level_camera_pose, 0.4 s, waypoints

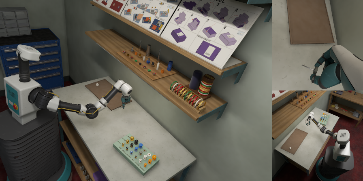R 33 1078 1310, 5 97 -24, -1 24 97, 10, tips 15 28 125, 16 63 126, 7 44 68, -10 41 60, -22 40 54. Base. Camera 1189, 7 57 82, 99 -13 0
R508769577505597476499524597010t500500500i500500500m500500500r500500500l500500500 B500500500

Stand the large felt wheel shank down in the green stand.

R525765543507590457547535581000t501505499i501495499m500500501
